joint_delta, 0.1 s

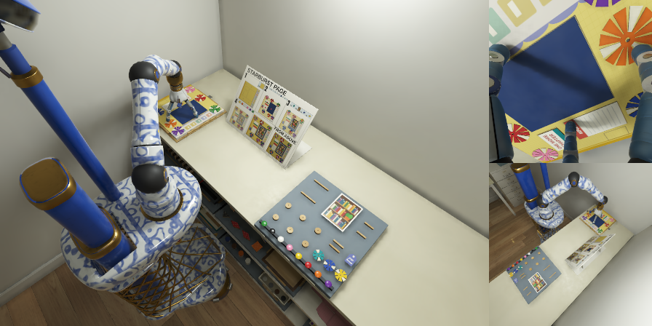R joints -53 49 -9 77 10 56 -78, 432 413 36, -3 0 -100, -49 87 2, 142, tips 0 -82 146, 71 41 146, -71 41 147. Torso joints 488. Base. Camera -67 -591 983, 42 45 -79, 73 -69 0

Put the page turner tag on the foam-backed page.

R501491500498498511501499t500501501i500500500m500500500 B500500500
